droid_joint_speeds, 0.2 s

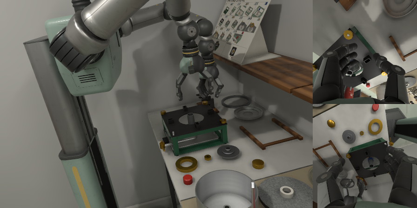R joints 123 14 -117 121 -58 18 18, 409 -29 1093, 0 0 -100, -100 5 0, 99, tips 0 -59 145, 23 58 147, 0 58 147, -23 58 147. L joints 98 39 -113 106 -71 1 -55, 502 205 982, 1 0 -100, 85 -53 1, 37, tips 0 28 145, 23 -26 147, 0 -26 146, -23 -26 146. Torso joints 841. Base. Camera 339 -935 1448, -9 92 -38, 99 2 -17

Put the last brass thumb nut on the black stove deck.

[0.00, 0.01, -0.01, 0.01, 0.00, 0.00, -0.01, 0.21, 0.000, 0.000, 0.000, 0.000, 0.000, 0.000, 0.000, 0.000, 0.000, 0.000, 0.000, 0.000, 0.00, -0.01, 0.00, 0.00, 0.00, 0.00, 0.01, 0.70, 0.000, 0.000, 0.000, 0.000, 0.000, 0.000, 0.000, 0.000, 0.000, 0.000, 0.000, 0.000, 0.000, -0.001, 0.072, 0.00]
